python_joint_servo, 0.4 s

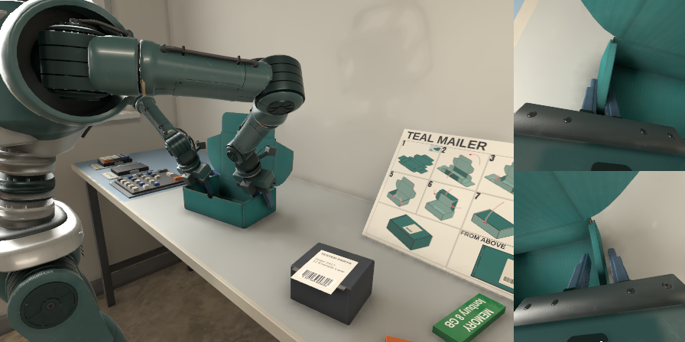R joints 84 26 -121 94 45 -47 83, 531 -98 48, 49 10 -87, 20 -98 0, 30. L joints 82 26 -124 103 38 -64 113, 480 130 32, 50 10 -86, 20 -98 0, 9. Torso joints 479. Base. Camera -92 -775 422, 63 72 -29, 75 -66 -2
right.servo_j([1.463, 0.459, -2.107, 1.640, 0.784, -0.826, 1.446])
right.gripper.move(0.030)
left.servo_j([1.430, 0.457, -2.157, 1.790, 0.657, -1.118, 1.978])
left.gripper.move(0.009)
torso.move(0.479)
base.move(0.000, 0.000, 0.000)

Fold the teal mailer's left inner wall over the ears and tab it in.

right.servo_j([1.462, 0.457, -2.108, 1.635, 0.787, -0.823, 1.442])
left.servo_j([1.398, 0.451, -2.158, 1.759, 0.636, -1.098, 1.982])
left.gripper.move(0.008)
